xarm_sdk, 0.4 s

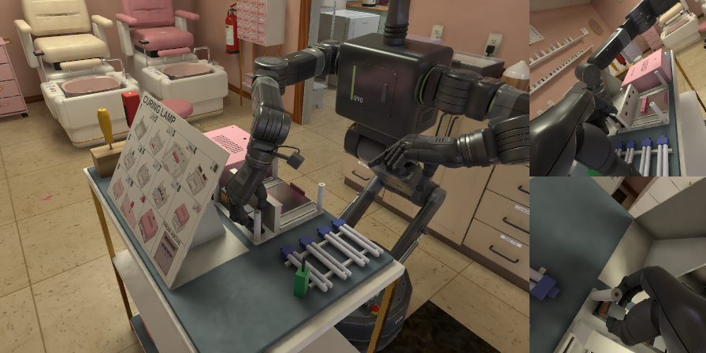R 591 92 65, -29 -2 -96, 96 -5 -29, 15, tips 15 32 124, 24 62 124, 6 63 124, -10 43 56, -22 42 51. L 388 298 203, 17 -39 -91, -36 83 -42, 65, tips 15 9 124, 15 -99 126, 6 -43 74, -10 -40 66, -22 -39 60. Base. Camera 979 609 577, -53 -66 -53, -79 62 2
right.set_servo_cartesian([590.9, 91.6, 65.1, -163.4, 1.8, 87.4])
right.set_gripper_position(134)
right.move_thumb(14.6, 32.3, 123.7)
right.move_index(24.1, 62.4, 124.5)
right.move_middle(6.1, 62.6, 124.2)
right.move_ring(-10.0, 43.0, 55.8)
right.move_little(-21.9, 41.6, 50.6)
left.set_servo_cartesian([388.2, 297.7, 203.5, -155.1, 0.0, -156.5])
left.set_gripper_position(572)
left.move_thumb(15.0, 8.6, 124.1)
left.move_index(15.3, -98.7, 125.9)
left.move_middle(6.1, -43.4, 73.8)
left.move_ring(-10.2, -40.0, 65.9)
left.move_little(-21.8, -38.7, 59.6)
base.move(0.0, 0.0, 0.0)

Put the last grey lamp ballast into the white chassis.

right.set_servo_cartesian([590.7, 91.0, 63.9, -163.4, 1.8, 87.4])
right.set_gripper_position(152)
right.move_thumb(14.7, 31.2, 123.7)
right.move_index(23.9, 63.6, 124.6)
right.move_middle(5.9, 63.7, 124.2)
right.move_ring(-10.2, 43.2, 55.6)
right.move_little(-21.2, 40.8, 51.3)
left.set_servo_cartesian([388.5, 297.7, 203.3, -155.1, 0.0, -156.5])
left.set_gripper_position(570)
left.move_thumb(15.1, 8.6, 124.2)
left.move_index(15.3, -101.7, 124.6)
left.move_middle(6.1, -43.9, 73.1)
left.move_ring(-10.2, -39.9, 65.8)
left.move_little(-21.5, -38.6, 59.7)
